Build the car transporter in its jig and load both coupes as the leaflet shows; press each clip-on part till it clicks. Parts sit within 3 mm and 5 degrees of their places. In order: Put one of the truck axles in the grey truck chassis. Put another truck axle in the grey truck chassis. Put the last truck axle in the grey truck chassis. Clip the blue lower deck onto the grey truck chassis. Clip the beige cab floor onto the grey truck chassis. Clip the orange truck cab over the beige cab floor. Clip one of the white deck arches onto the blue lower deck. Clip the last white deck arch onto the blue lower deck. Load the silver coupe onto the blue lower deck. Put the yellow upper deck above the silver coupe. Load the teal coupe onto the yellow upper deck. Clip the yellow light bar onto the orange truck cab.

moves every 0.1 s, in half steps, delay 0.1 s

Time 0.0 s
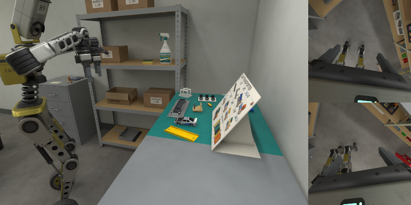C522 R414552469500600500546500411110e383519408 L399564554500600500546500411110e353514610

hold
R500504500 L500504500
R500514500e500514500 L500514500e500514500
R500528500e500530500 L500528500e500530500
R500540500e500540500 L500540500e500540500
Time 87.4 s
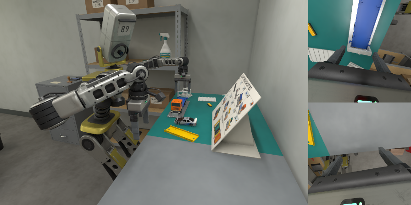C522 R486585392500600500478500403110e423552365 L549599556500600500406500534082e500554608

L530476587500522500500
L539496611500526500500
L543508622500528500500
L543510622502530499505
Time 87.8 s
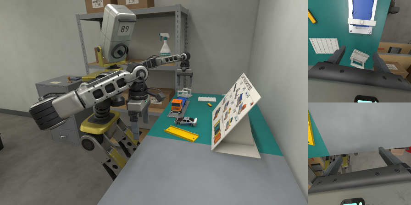C522 R486585392500600500478500403110e423552365 L557597579500600499414500551082e494555612

L537514609502526499500
L529518590502522499500
L521526558502516499500
L510532525
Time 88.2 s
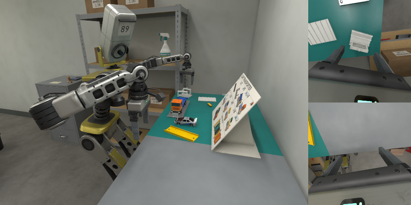C522 R486585392500600500478500403110e423552365 L563601598500600499424501565087e493556612

L502524506502502499500
L500510500
hold
hold
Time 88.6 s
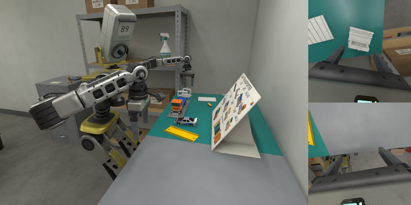C522 R486585392500600500478500403110e423552365 L563604599500600500424500565087e493557612

L503516500
L506532501
L504542499
L503542500500498500500
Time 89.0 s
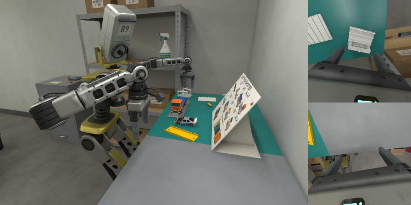C522 R486585392500600500478500403110e423552365 L564610599500600500424500565087e493558612

L502534499
L502524499
L500512500
hold
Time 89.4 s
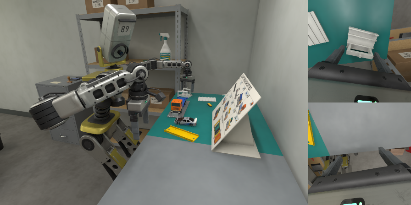C522 R486585392500600500478500403110e423552365 L564615599500600500424500565087e493559612

hold
L500500500500500500460
L500500500500500500460
L500500500500500500460
L500500500500500500490
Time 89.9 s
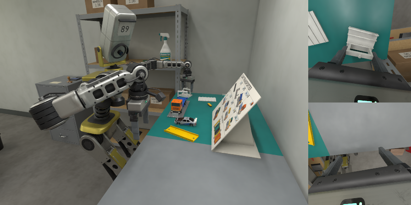C522 R486585392500600500478500403110e423552365 L564615599500600500424500565071e493559612

L500490500500500500490
L500468500500500500490
L496442493500498500500
Re500502500 L495420481500496500500e503478497
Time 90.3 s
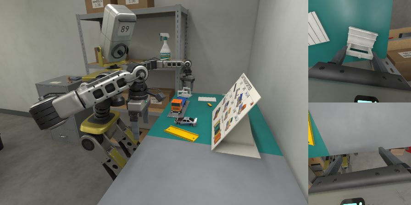C522 R486585392500600500478500403110e423552365 L564610599500600500424501565071e493558612

L487412459501492502500
L476416429501488502500
L467434406498486501500
L461454392498486501500
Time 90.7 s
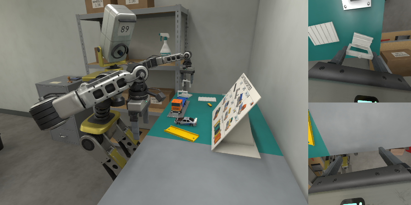C522 R486585392500600500478500403110e423552365 L560592587501600500419500559071e495554611

L459470384498486501500
L458476379498486501500
L457478380498486501500
L457478380498486501500e542478466
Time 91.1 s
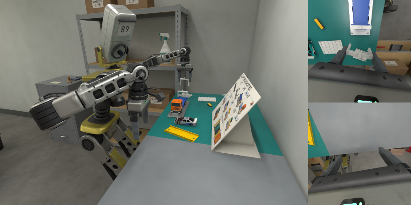C522 R486585392500600500478500403110e423552365 L551585562501600500413500550071e501552607

L458478379498486501500e549472455
L458480379498486501500e552472447
L460498381498486501500e555478437
L461526389498484501500e550490438
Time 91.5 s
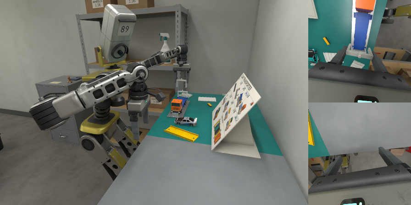C522 R486585392500600500478500403110e423552365 L542580536501600500408500540071e512546595

L469554412498488501500e539504450
L481572446498492501500
L490572472
L497556490
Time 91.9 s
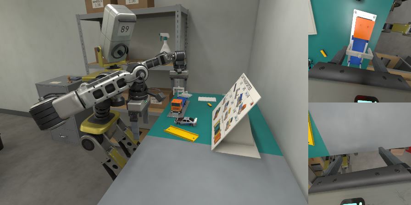C522 R486585392500600500478500403110e423552365 L536594519500600500405500532071e519549588

L499534498
L500514500
hold
hold
